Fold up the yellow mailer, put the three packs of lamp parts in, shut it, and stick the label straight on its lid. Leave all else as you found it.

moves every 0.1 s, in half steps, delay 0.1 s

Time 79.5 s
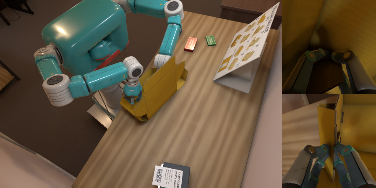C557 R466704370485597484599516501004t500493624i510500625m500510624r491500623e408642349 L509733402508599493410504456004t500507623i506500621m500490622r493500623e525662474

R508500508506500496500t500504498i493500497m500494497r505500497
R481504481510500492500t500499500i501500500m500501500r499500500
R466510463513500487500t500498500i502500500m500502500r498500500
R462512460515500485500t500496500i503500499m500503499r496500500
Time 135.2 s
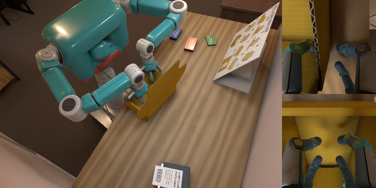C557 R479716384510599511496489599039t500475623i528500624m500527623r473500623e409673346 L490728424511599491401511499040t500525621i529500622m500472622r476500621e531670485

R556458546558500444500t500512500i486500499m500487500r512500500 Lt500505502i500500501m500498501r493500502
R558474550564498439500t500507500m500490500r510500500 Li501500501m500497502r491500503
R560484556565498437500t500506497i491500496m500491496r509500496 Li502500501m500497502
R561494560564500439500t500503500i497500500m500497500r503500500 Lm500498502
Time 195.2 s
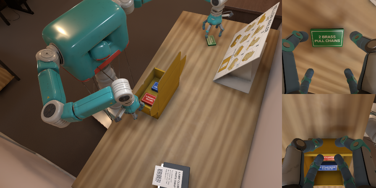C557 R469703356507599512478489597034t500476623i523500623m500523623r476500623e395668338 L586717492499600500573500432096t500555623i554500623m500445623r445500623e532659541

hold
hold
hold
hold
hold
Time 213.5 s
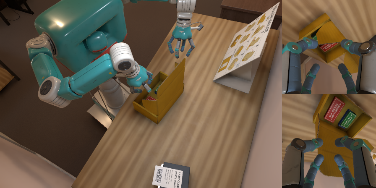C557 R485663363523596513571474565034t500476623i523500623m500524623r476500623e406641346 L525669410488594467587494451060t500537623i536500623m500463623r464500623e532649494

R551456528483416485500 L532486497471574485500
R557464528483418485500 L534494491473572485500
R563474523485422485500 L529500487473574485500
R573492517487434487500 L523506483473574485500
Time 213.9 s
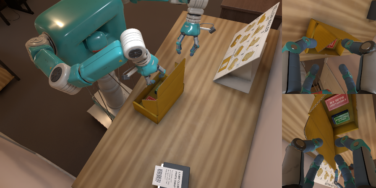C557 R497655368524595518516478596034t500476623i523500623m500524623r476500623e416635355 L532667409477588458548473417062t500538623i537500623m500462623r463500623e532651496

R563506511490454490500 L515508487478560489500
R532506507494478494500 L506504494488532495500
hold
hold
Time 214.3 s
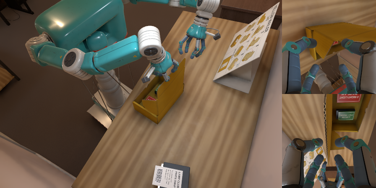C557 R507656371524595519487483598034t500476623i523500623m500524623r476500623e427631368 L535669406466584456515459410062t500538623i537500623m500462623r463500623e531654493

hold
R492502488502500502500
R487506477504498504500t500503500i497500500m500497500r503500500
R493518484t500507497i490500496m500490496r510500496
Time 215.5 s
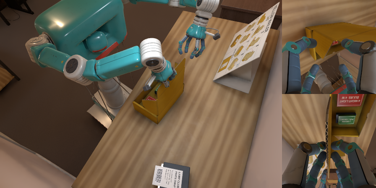C557 R507664369522595521487481597013t500487624i513500624m500514624r487500624e427637366 L535669406467584456515459410062t500538623i537500623m500462623r463500623e531654493

R498498502498500498500t500506499i494500499m500494499r507500499
R490504508492500490500m500494499r507500499e470512463
R483512515485500481500t500506497i490500495m500490495r510500495
R477514517479500475500t500516490i476500484m500477484r524500483
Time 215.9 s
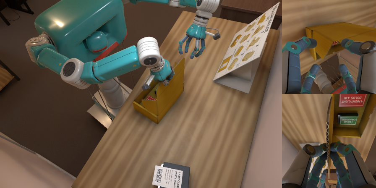C557 R506665370528595517486487598005t500491624i510500624m500509624r491500625e424638363 L535669406467584456515459410062t500538623i537500623m500462623r463500623e531654493

R479514517475500471500t500524481i467500471m500467471r534500469 L498498500
R481516517473500469500t500525480i465500468m500466469r536500466
R479518517471500467500r535500467
R479520517468500463500
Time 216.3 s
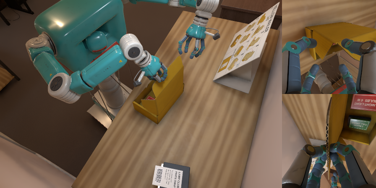C557 R502666373549587500485508599001t500493622i508500623m500508623r493500623e413643351 L534669406467584456515459410062t500538623i537500623m500462623r463500623e531654493

R479522515466500461500
R481524515466500461500
R483524513464500459500
R483526513464500457500
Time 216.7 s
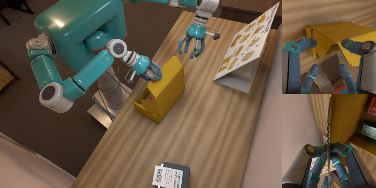C557 R498669376572567481491536593001t500493622i508500623m500508623r493500623e404648344 L534669406467584456515459410062t500538623i537500623m500462623r463500623e531654493

R485528513464500455500 L496498498i499500500m500501500r501500500
R486530511462500454500 L481506487502498502500t500499500
R488532508462500454500 L465516473504496506500t500500501
R492534506462500454500 L465524471506498508500t500495499i492500498m500508498r508500498
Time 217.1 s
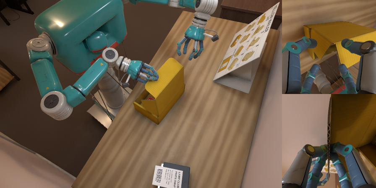C557 R495674378589533468507559580001t500493622i508500623m500508623r493500623e399659342 L532670404466584457516460410061t500537623i537500623m500463623r463500623e531654492

R494534504460502454500 L471532475508500510500t500497500i498500500m500502500r502500500
R496534502462502456500 L479534485508500512500t500494498i491500498m500509498r509500498
R500532500466500459500 L484532497508500510500t500500501i502500501m500499501r498500501
R500524500473500467500 L490526502508500508500t500501501i502500501
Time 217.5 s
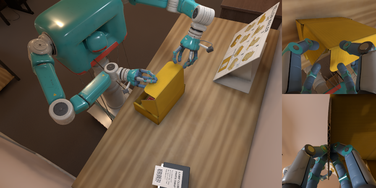C557 R494680379593493464530572562001t500493622i508500623m500508623r493500623e396676345 L526677400460583462520467408050t500533622i531500622m500469622r469500622e529657486

R500516500481500479500 L494520500506500508500r496500501
R500508500490500488500 L498512500m500498500
hold
R500500500
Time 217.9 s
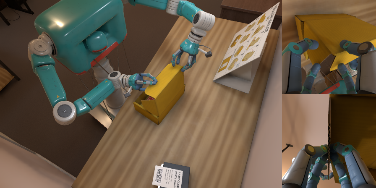C557 R494683379591476466540574554001t500494622i508500623m500508623r493500623e394683347 L525681400456583465521471407055t500535623i534500623m500466623r466500623e528659485

Rt500523482i466500469
Rt500518487i472500478m500473478r528500477
Rt500506496i489500494m500490494r511500494 L498498500498500498500
Rt500499500i501500500m500501500r499500500 L496500500496500494500m500499500
Rt500498500i502500500m500502500r498500500 L496500500496500492500
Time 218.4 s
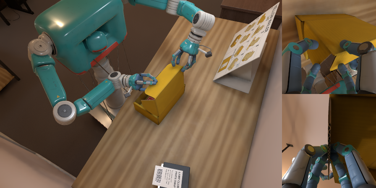C557 R494683379591476466540574554001t500493622i508500623m500508623r493500623e394684347 L525681400457583464521471407055t500535623i534500623m500466623r466500623e528659485

R496500502t500498500i503500500m500503500r497500500 L496500500494500494500
R476506509t500497500i504500500m500504500r497500500e490502496 L496500500494500494500e500514508
R454510512502498502500t500490500i511500500m500511500r489500499 L496500500496502494500
R435510483515492515500t500489499i509500500m500509500r489500498 L496500500498502496500
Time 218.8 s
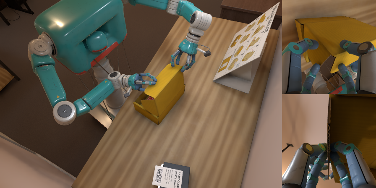C557 R493684380591476466540574554009t500489623i511500623m500511623r488500624e393684347 L525682400461583461519466408056t500535623i534500623m500465623r465500623e529661487

R426508449525484529500t500492500r491500499 L498500500498500498500m500501500r502500500
R423508435531480535500t500498500r497500500e380410445
R423508435534480537500i501500500e376394459
R425508435532482537500e375390477 Lr503500500
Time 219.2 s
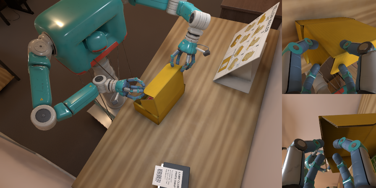C557 R478687371596498474520570568027t500479623i520500623m500519623r479500622e374673337 L524682400462583460518464408056t500535623i534500623m500465623r464500623e529662488

R429510433532482537500r501500500
R455530434532480537500 Lr504500500
R491550438534480537500 L498502500
R524564447534480537500
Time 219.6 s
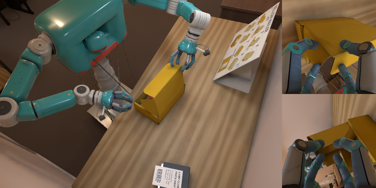C557 R464693357595529491492553584027t500480623i520500623m500520623r480500623e351652335 L524682400462583460518464408056t500535623i534500623m500466623r464500623e529662488

R546568462533480535500 Lr504500500
R566560493533480535500
R571544517529482535500
R545520518517490521500
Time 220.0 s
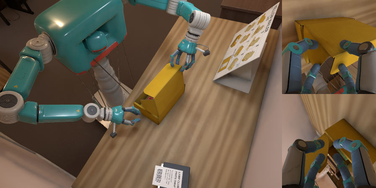C557 R473708350583553515468525591027t500480623i520500623m500520623r480500623e367641335 L524682400462583460518464408056t500535623i534500623m500466623r465500623e529662488

R512504507504496508500 Lr505500499
hold
hold
hold
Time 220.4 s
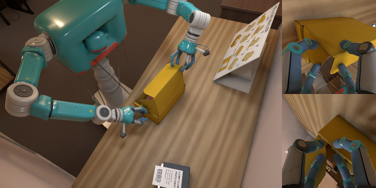C557 R479711352577560523461515591027t500480623i520500623m500520623r480500623e379635337 L524682400462583460518464408056t500535623i534500623m500466623r466500623e529662488

hold
R510502510 L490502498498500496500t500499500i499500500r503500500
R523508517 L482504497496500492500m500501500r504500500
R521508517 L482504493
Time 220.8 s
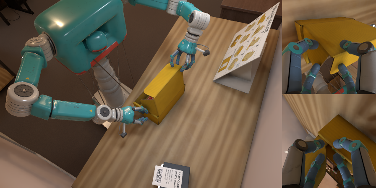C557 R480711353577560523461515591027t500480623i520500623m500520623r480500623e380636337 L524682399463583459518463409055t500534623i534500623m500466623r466500623e529662488

R512504511 L486504491m500502500
R504506508r500500501 L492506492
R500510504 L496508496
L492512502498498496500
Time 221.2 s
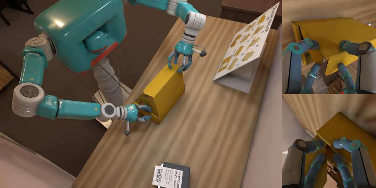C557 R483713356577560523461515591027t500480623i520500623m500520623r480500623e383638337 L521682398464584458517462409054t500534623i533500623m500466623r467500623e529662488

R500502500 L484518511494500490500
L473524521483500479500
Rm500502501 L463528530475500469500
R500500500 L457532534470500463500
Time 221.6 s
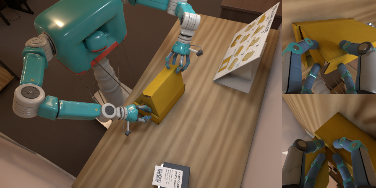C557 R483714356577560523461515591025t500480623i520500623m500518622r481500623e383639337 L518685400471583453514455412053t500534623i533500623m500467623r467500623e530666494

R500502500504500498500m500503502 L459536532470500461500
R500504500516500489500 L463538528476498463500
R498506498527500477500 L469540523483496465500m500501501
R498508496533500471500m500504502 L473542521487492465500
